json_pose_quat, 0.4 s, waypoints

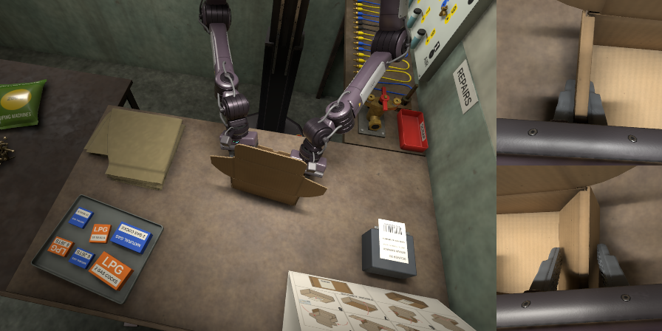R 530 -68 49, 42 19 -89, -3 -98 -22, 42. L 557 128 23, 42 -5 -91, -12 -99 0, 9. Base. Camera 969 7 857, -48 -6 -87, -18 98 3
{"right": {"position": [0.530, -0.068, 0.049], "rotation": [0.104, -0.972, 0.035, -0.210], "gripper": 0.042}, "left": {"position": [0.557, 0.128, 0.023], "rotation": [0.013, 0.975, -0.060, 0.215], "gripper": 0.009}, "base": [0.000, 0.000, 0.000]}

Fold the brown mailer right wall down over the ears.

{"right": {"position": [0.530, -0.069, 0.042], "rotation": [0.004, -0.975, 0.056, -0.215], "gripper": 0.034}, "left": {"position": [0.556, 0.126, 0.021], "rotation": [0.016, 0.974, -0.062, 0.215], "gripper": 0.007}}
